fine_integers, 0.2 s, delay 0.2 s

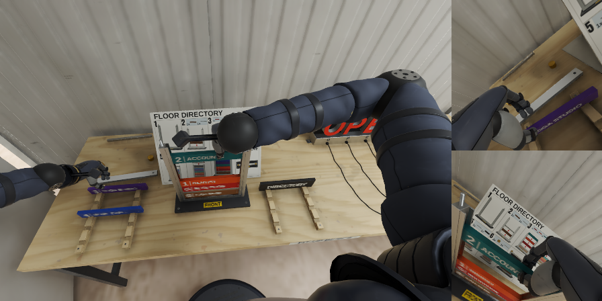R 469 -107 281, 7 3 -100, 99 -15 7, 6, tips 17 37 124, 21 58 126, 7 58 125, -10 34 64, -22 42 51. L 618 308 88, 0 0 -100, -98 20 0, 24, tips 15 -27 125, 23 -66 126, 7 -66 125, -10 -40 67, -22 -39 59. Base. Head -17 49. Camera 125 -22 699, 63 -19 -76, -29 -96 0
46885,-10738,28097,23660,20269,1204,552,1656,3745,12361,2089,5820,12614,698,5774,12474,-983,3408,6426,-2182,4224,5081,61768,30777,8809,19910,-24293,40,2393,1508,-2723,12465,2334,-6628,12562,665,-6603,12543,-1020,-3951,6655,-2153,-3885,5935,0,0,0,-2956,8559

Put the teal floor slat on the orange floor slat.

46873,-10822,22721,23678,20247,1228,0,2001,7082,10649,1985,4009,11881,521,4224,11647,-994,3411,6433,-2130,4146,5146,61768,30768,8814,19911,-24293,37,2399,1522,-2682,12477,2316,-6624,12561,672,-6684,12496,-1030,-3968,6641,-2063,-3876,5904,-2,0,-3,-2956,8559
